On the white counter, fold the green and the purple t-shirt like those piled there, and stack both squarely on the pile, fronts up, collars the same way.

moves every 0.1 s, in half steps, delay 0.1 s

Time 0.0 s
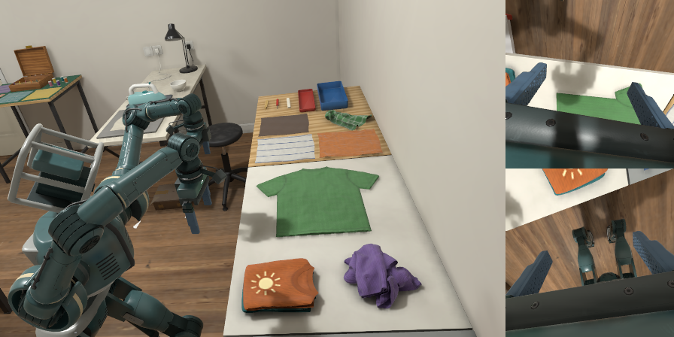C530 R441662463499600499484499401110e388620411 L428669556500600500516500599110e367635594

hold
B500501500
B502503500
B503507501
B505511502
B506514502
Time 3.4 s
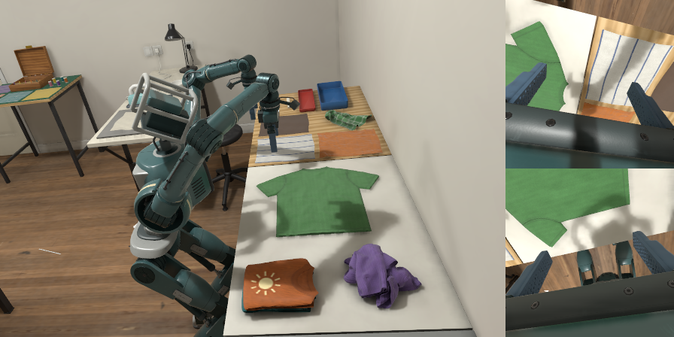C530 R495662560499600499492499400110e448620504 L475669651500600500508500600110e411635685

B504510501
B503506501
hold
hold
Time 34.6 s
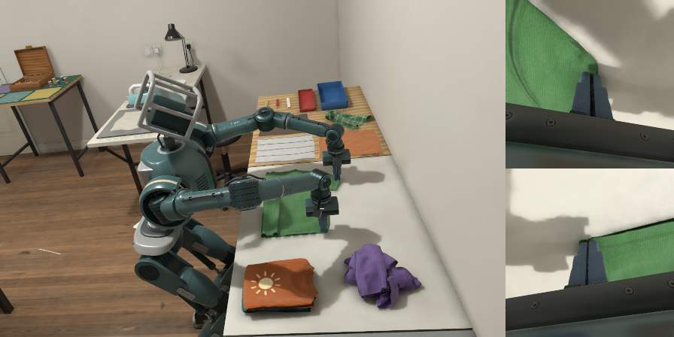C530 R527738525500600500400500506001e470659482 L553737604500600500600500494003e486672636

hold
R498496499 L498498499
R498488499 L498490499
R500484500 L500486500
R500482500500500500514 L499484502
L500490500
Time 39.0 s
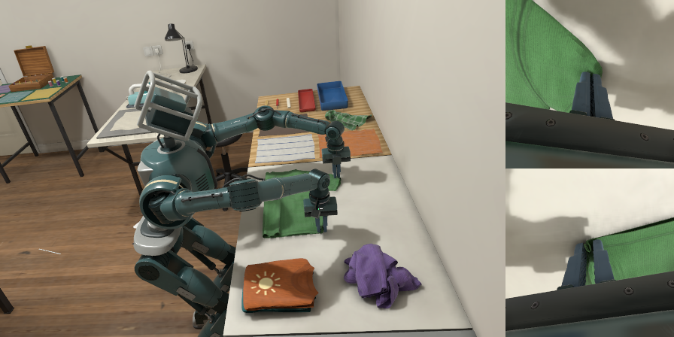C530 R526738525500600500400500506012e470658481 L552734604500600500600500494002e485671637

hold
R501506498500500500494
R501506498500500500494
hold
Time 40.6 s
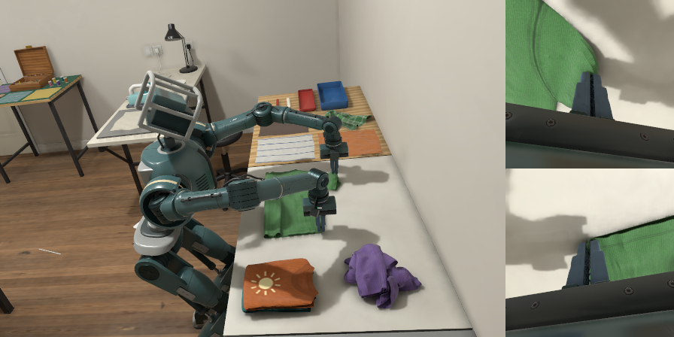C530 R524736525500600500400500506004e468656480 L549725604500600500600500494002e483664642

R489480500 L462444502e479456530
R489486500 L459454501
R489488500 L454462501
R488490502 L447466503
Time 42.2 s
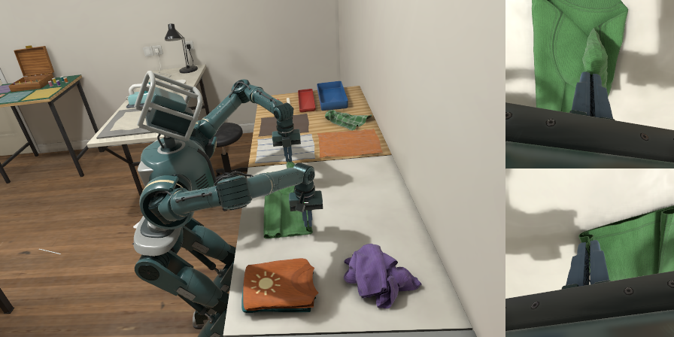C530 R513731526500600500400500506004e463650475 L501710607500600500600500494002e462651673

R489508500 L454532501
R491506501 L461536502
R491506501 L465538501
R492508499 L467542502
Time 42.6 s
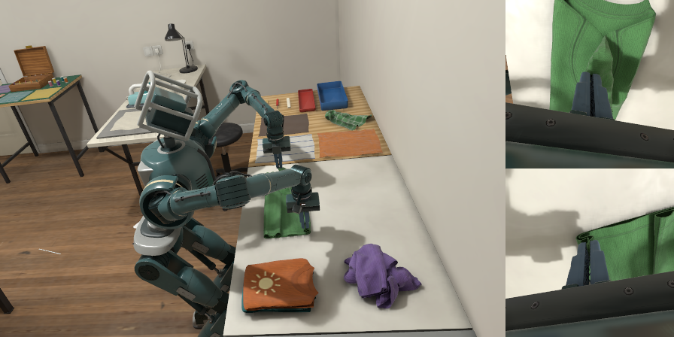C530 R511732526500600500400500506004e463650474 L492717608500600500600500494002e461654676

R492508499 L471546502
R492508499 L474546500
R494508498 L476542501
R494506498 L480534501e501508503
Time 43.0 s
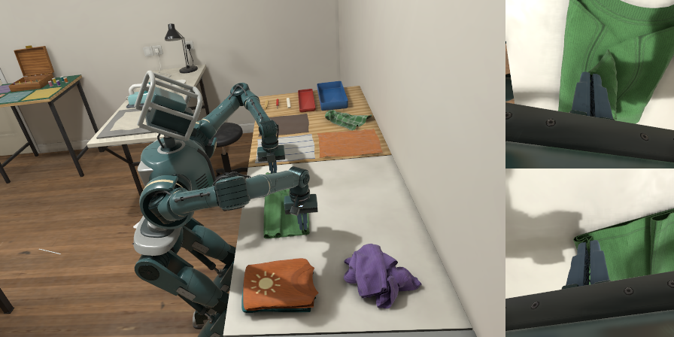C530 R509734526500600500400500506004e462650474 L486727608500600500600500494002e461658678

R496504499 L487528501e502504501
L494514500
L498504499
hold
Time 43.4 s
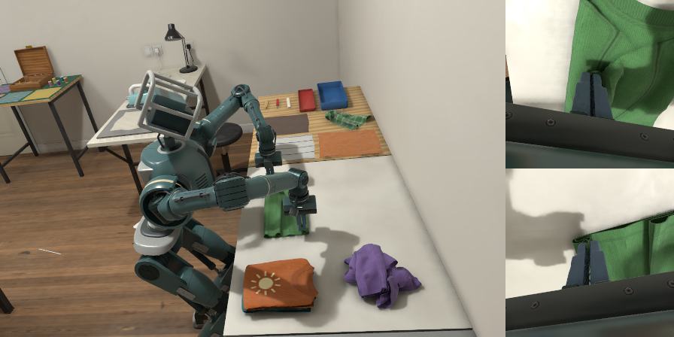C530 R508734526500600500400500506004e462650473 L484732608500600500600500494002e461658678

hold
L500500500
hold
R503500499 L511492500
R509496499 L530476499
R515494500 L553458497
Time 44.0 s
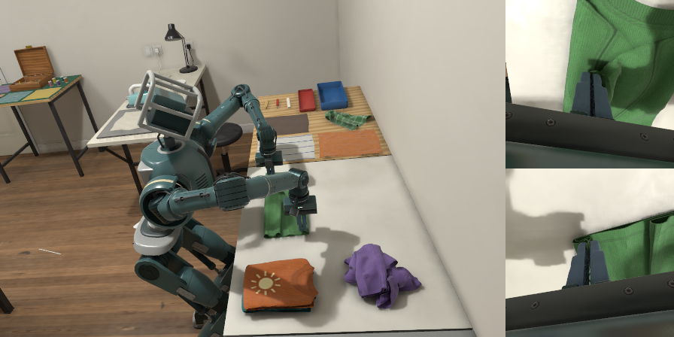C530 R509734525500600500400500506004e462651473 L487729608500600500600500494002e462658677

R520492499 L568444497
R522490498 L575438495
R522490498 L575440495e514476471
R520492499 L564448497e514478471
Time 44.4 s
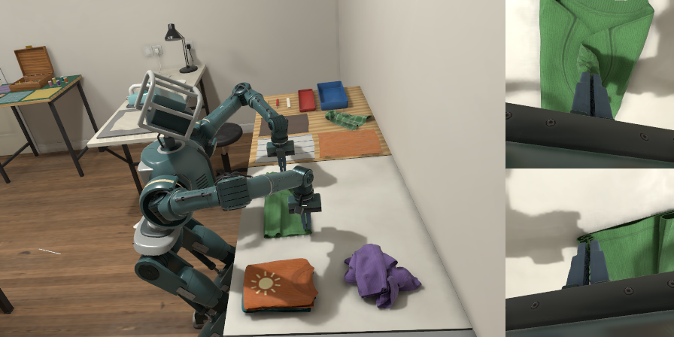C530 R514732525500600500400500506004e464651475 L501717607499600500600501494002e464654672

R515494500 L548462498e511486478
L526480500
L502502501
R496502499 L482520502
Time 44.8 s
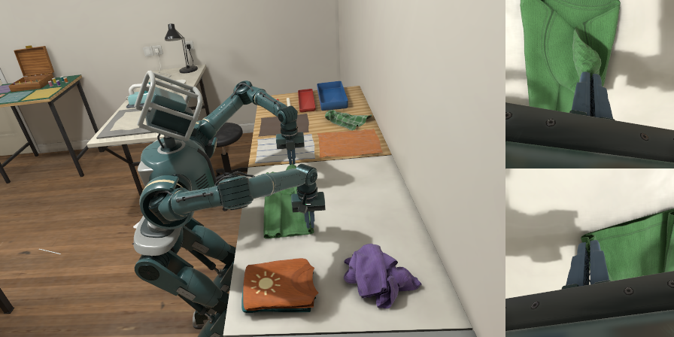C530 R516731525500600500400500506004e464652476 L507712607499600500600501493002e466652669

R494506500 L467536502
R491508501 L461546502
R489510500 L454552501
R489510500 L452554502
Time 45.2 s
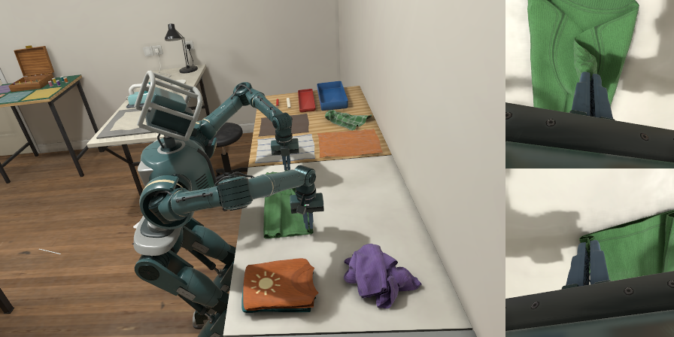C530 R514733525500600500400500506004e464652475 L500721607500600500600500494002e465655673

R491510501 L454550503e491512516
R491508501 L460544503e493508512
R494506500 L467536502
R496504500 L478524500
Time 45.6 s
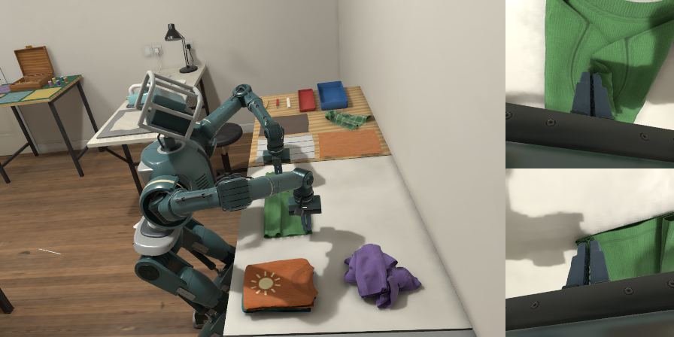C530 R512735525500600500400500506004e464652474 L491731608500600500600500494002e463658675

L491510501
hold
hold
hold
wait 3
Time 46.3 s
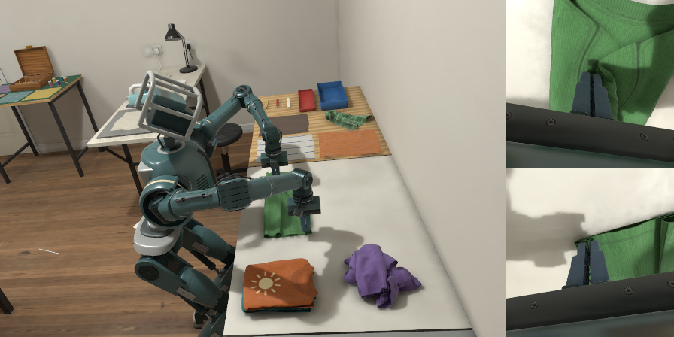C530 R512735525500600500400500506004e464652474 L490732608500600500600500494002e463659676

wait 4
L492500499
R500502500 L483502500
L480502503
R500502500500500500510 L480502503500500500507
R498502499500500500505 L482502502
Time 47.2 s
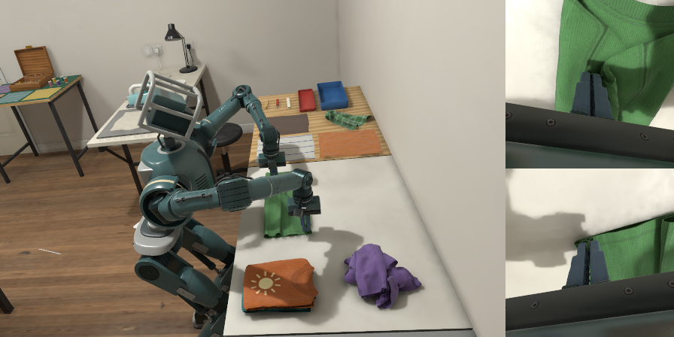C530 R512735525500600500400500506006e464652474 L487733608500600500600500494004e462659677

R497502501500500500506 L487502499500500500508
R494502500 L492500499
R491502501500500500511 L493500501500500500508
R489500500 L491500501
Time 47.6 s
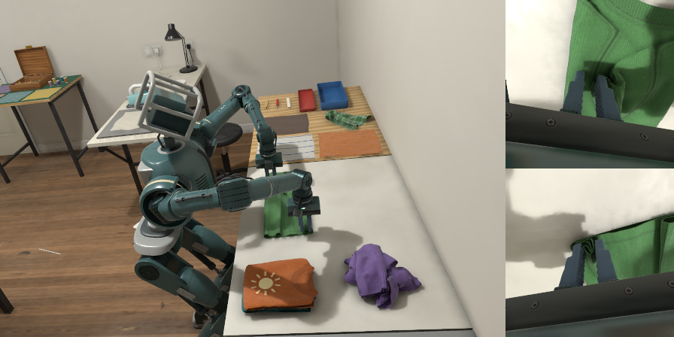C530 R511736525500600500400500506021e463652474 L484733608500600500600500494020e462659678

R487500501 L489502500
R483500500 L483502500
R476500501 L476500501
R470500501 L469500503
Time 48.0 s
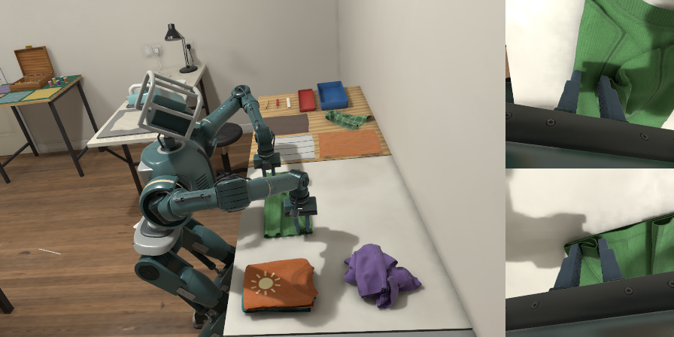C530 R508736525500600500400500506025e462651472 L481733608500600500600500494024e461659679

R464500503e488486493 L462500502
R461500502 L462500502499500502500e488494508
R460498503e488498482 L465500501
R462500502e492512477 L471500502
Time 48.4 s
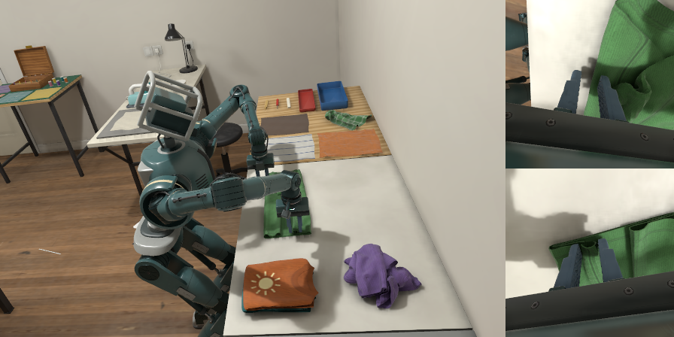C530 R500736526500600500400500506025e459649470 L474733609500600500600500494024e458658680

R468498500e492508482 L480498501
R473484498 L491486505
R478468496 L499472508
R480450490 L503454510
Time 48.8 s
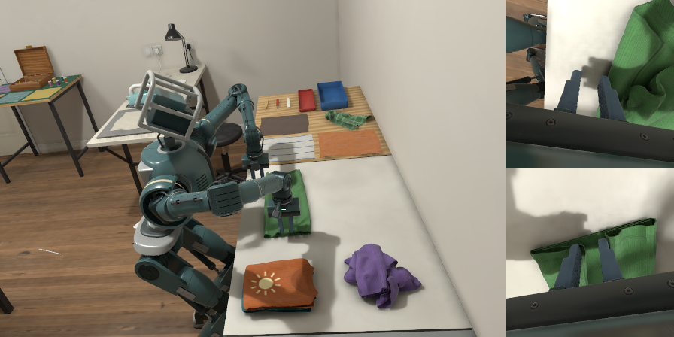C530 R493733526500600500400500506025e456649466 L470731610500600500600500494024e456658682

R482438486 L506442513
R486438486 L506442513
R489452489 L504454512
R494474493 L501474507
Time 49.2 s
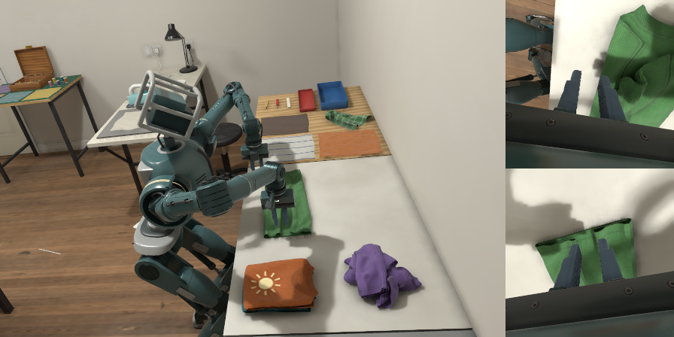C530 R490721523500600500400500506025e450645462 L471720612500600500600500493024e451655685

R496490499
hold
hold
R500500504500506500500 L525504493500500500497
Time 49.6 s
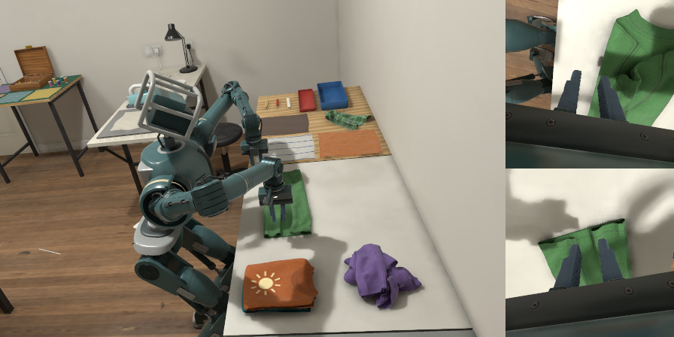C530 R489719523500600500400500506025e449644462 L471718613500600500600500493024e451655685

R498500510501512498504 L552510484500500500495
R497500514499516497500 L575514478e540490464
R494500515499520497505e500484515 L589514475501500498497e545490458
R491500516501522498500 L592516474e548500455
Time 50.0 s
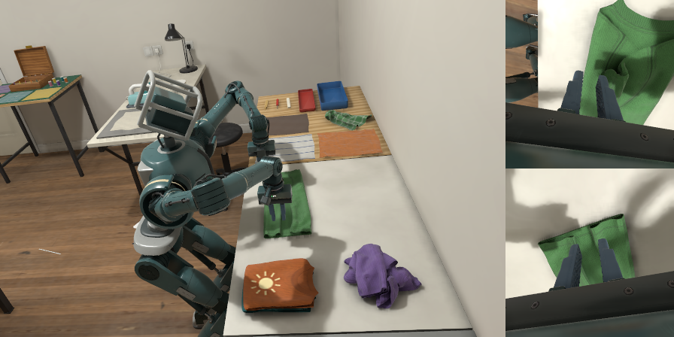C530 R489719525501600500401501515025e450642464 L483720609499600500600501493016e459654678

R491498518501526498507 L587518476e546504456
R492498520501528498500 L568520482e536506465
R491498522501530498503 L546524486e526508474
R489498522501530496500 L522532494e516512487
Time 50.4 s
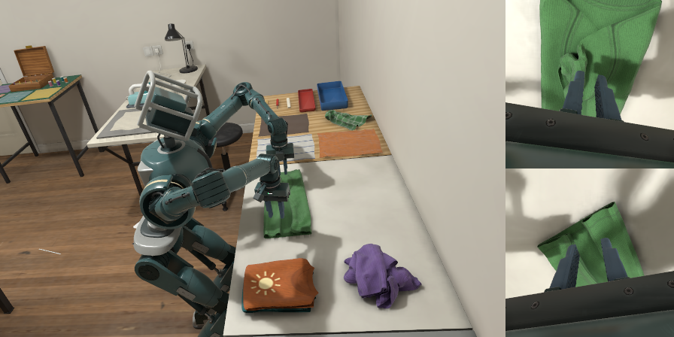C530 R487718529503600500406503534033e450639467 L499724605499600500600501493016e467655670

R489498522501532496500 L508538497500500500497e510514496
R490498524501534496500 L500538500
R490498526503536497504 L500534500
R490496526503536497500 L491522501
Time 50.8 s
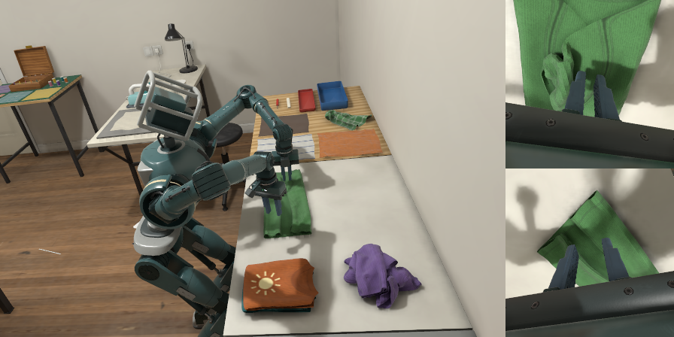C530 R485718534505600499417505556037e451636472 L501731604499600500600501494013e469658669

R490496526503536497500 L480508501
R489498528503536497500 L467502502
R489498528503536497504 L456500502
R489498528504534495500 L447500503
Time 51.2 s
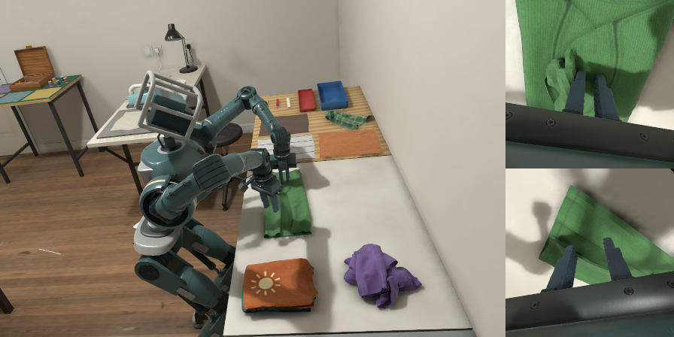C530 R483717540508600500435505576041e451632477 L496733604499600500600501494013e467659671

R491498529502534494500 L445500504e483492517
R490498530503532497500e497474540 L445500504
R490498530503532497503e496476537 L449500503
R490498530504530495500 L462500502
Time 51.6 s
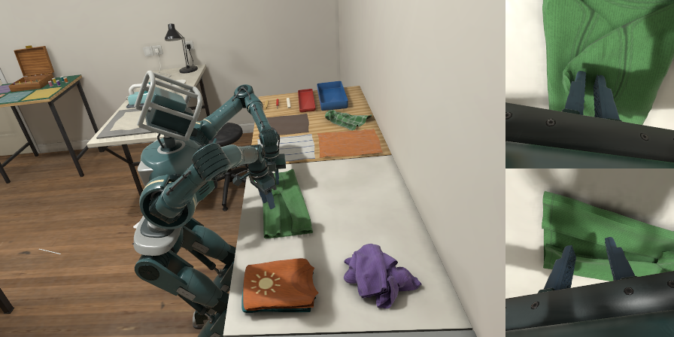C530 R481717546511599499456505590044e451627485 L484733605500600500600500494013e464657675

R492498531504528495500 L476498501
R493498529503526497500 L491486501500502500500
R494498530503522497504 L503472503500508500500
R494500530503520497500 L511454504500512500500
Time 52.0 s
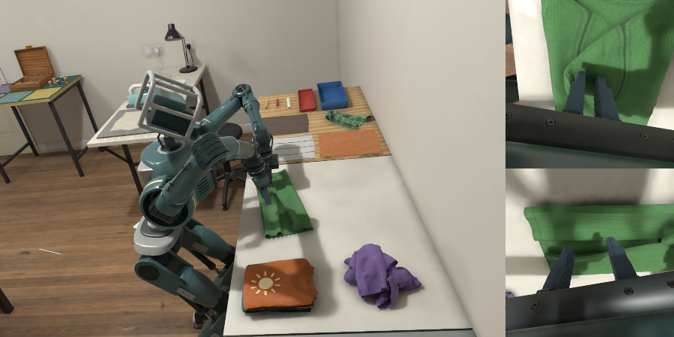C530 R479717552514599499475505597048e450624492 L480731605500600500600500492013e462657676

R494500530503518497500 L516442504500516500500
R495500528501514496500 L518448503500520500500
R497498529501510496500 L520460504500522500504
R499500530501508496500 L518478503500520500500
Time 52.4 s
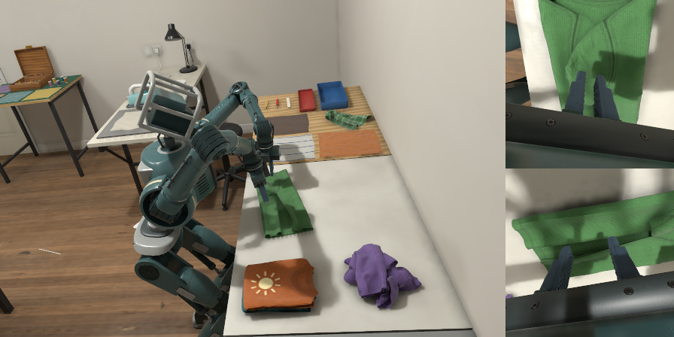C530 R478717558516599499487504599048e450622499 L483721606500600500598500480013e460654677

R498500532501506496503 L519494501500522500503e501496496
R500502532501506496500 L517502500500524500500
R499502534501506496500 L519502501500526500503
R499502536501506496500 L519502501499528502500
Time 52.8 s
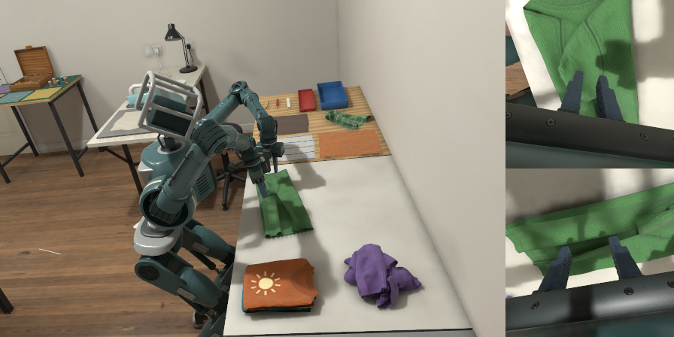C530 R478717565519598499493503600051e450621506 L487719607500600500593500464022e461654676

R500502539501504496500 L521502502499530502503
R500504539501504496500 L522502500500532500500
R499504540501504496500 L522502500500534500500
R499504540501504496500 L522502500499536502500
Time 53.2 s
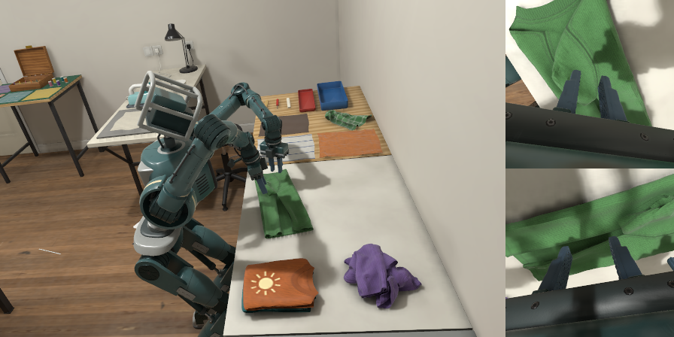C530 R478717573522598499496502600051e450621515 L492719607499600500582501443025e463656675

R501504541501504496500 L522502500499536502505e509504493
R501506541501504498500 L522502500499536502500e507498492
R501506541501504498500 L522504500499536502503
R501504541501504496500 L522504500497536501500
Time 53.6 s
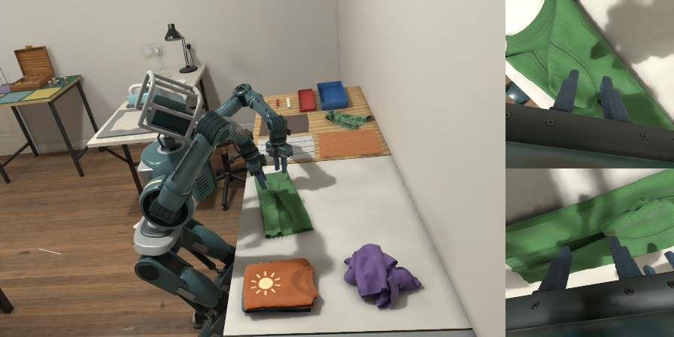C530 R478718582524597498499502600051e451623523 L496720607497600500565502424033e465657673

R501504541501504496500 L522502500498536499503
R500504539501504496500 L522502500500536500500
R500506539501502496500 L522504500499534502500
R500504537501502496500 L520502499499534502500
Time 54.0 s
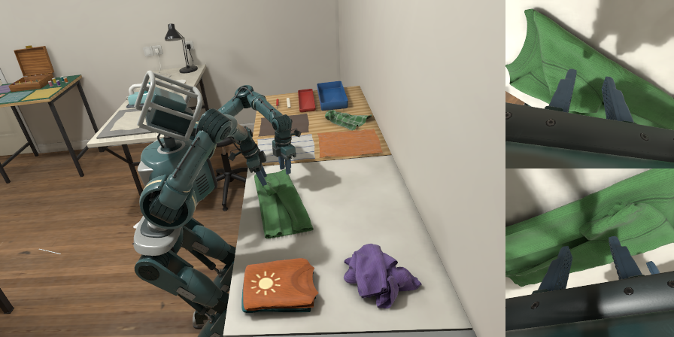C530 R478719590526596498502501600051e450624531 L501721607496600500542502409036e467659672

R501504535501502496500 L520502499497534501505
R502504533501504498500e513520522 L520502499497532501500e507500492
R501504530501502498500e525528512 L517502500499528502500
R501504520e536534497 L509502499500516500500
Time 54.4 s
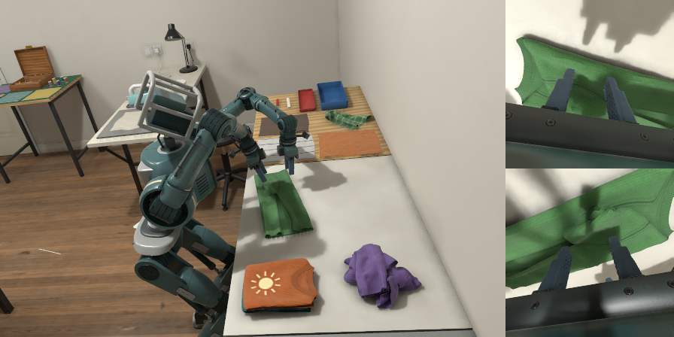C530 R478720598528596498504501600051e452628536 L505721607494600500519501402041e469659670

Re543538483
Re547544474 L500500500
Re546548475
R501500498e546554477
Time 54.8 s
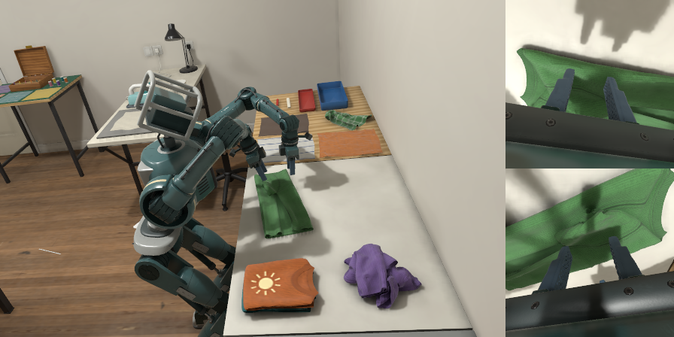C530 R478720600529596499504500600051e462638531 L506721606494600500514501401041e469660670

Re542556480
R500500500500502500500e538560485 L500500500500502500503
R500502511e523546501 L506500500499510502500
R501502520501502498500e509530514 L511502500499518502504
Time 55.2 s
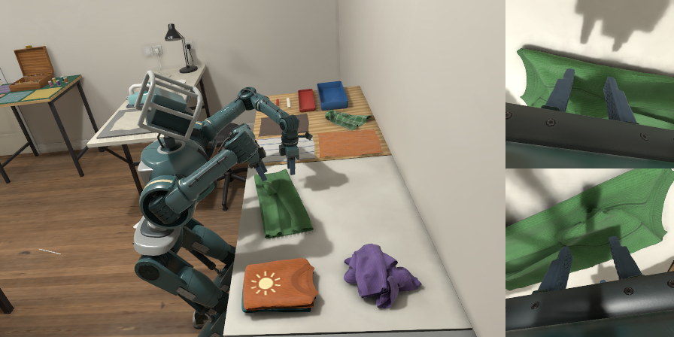C530 R478720600529596499504500600051e469649529 L506721606494600500513501401044e469660669

R501504524e500514522 L513502501499522502500
R500504522499502497500e497508523 L511502500497520501500
R502502518 L509502499497516501500
R500502517501500498500 L508502501500514500500
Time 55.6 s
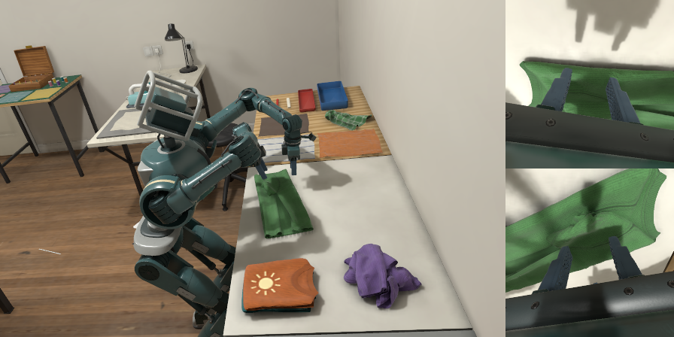C530 R478721604530595498506501600051e469651533 L508721606493600500499500400048e470661668

hold
L503500499500502500503
hold
L500500500
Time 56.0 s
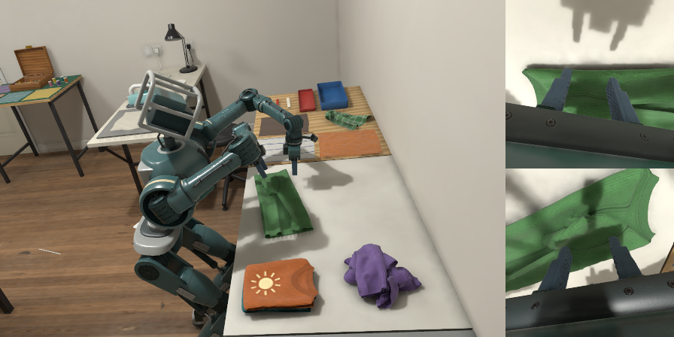C530 R478721606531595498506500600051e469651534 L509722606493600500494500400051e471661668

hold
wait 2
B500502500
B500508501
B500516502
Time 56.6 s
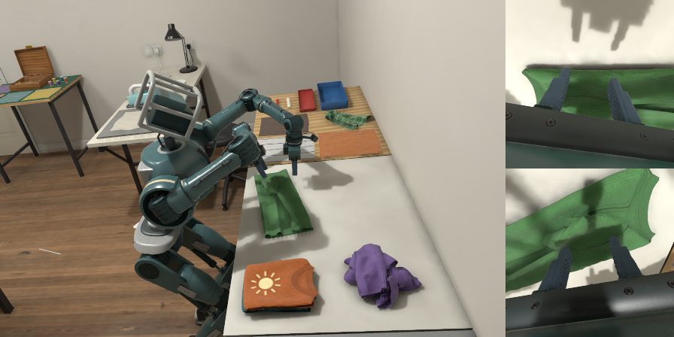C530 R479721606531595498506500600051e469651535 L509722607493600500494500400051e471661669

B500524503
B499528504
B499527503
B500522503
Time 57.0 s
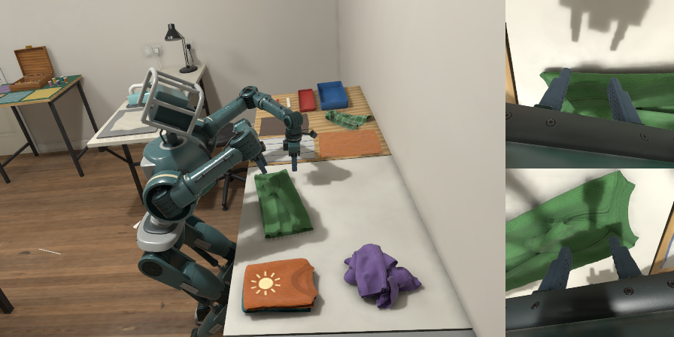C530 R479721618531595499505500600051e470651547 L510722618493600500495500400051e470661681

B500514502
hold
hold
hold
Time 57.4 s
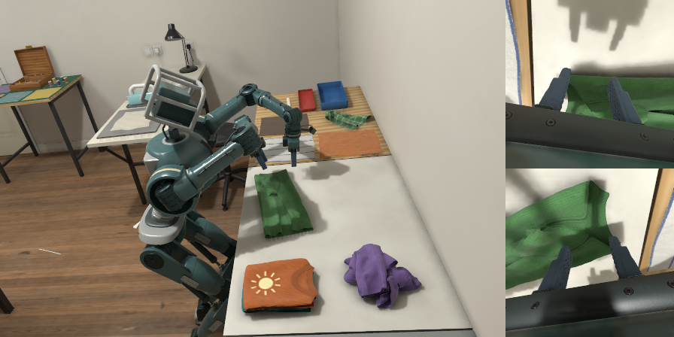C530 R479721623531595499504500600051e470651551 L510722624493600500496500400051e470661685

hold
hold
hold
R492506499499496502500 L491506501500496500500
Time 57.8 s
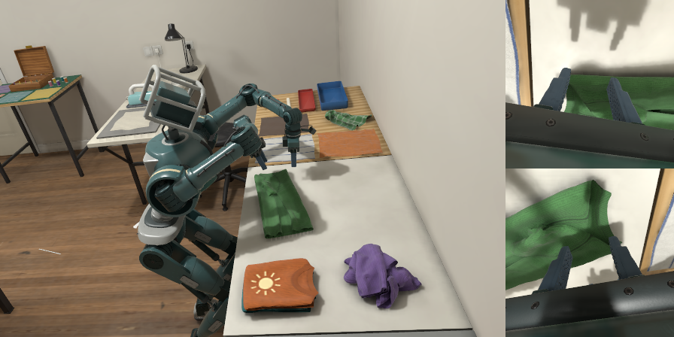C530 R479721623531595499504500600051e470651551 L510722623493600500496500400051e470661684

R484512498499492502500 L480510503499492502500
R476516495500490504500 L470516505500490504500
R472518495500488504503 L465518506500488504503
R470522494500486504500 L464522505501486503500
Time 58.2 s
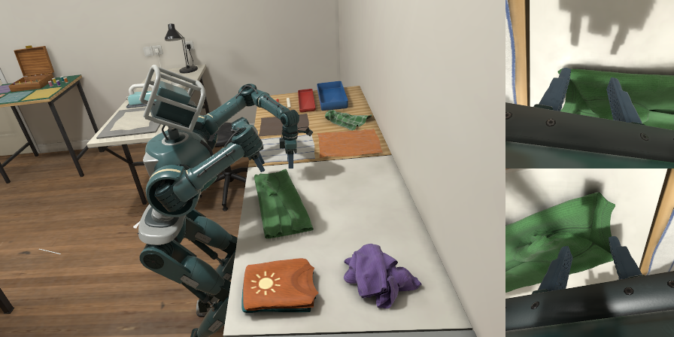C530 R474724622528596501497500600051e471652550 L504725624491600500502500400051e468662687

R472524495499488504500 L466522504499486502500
R478524496499490504500 L473522502499490502500
R486522499 L481520503499494502500
R492522499502498501500 L490522503
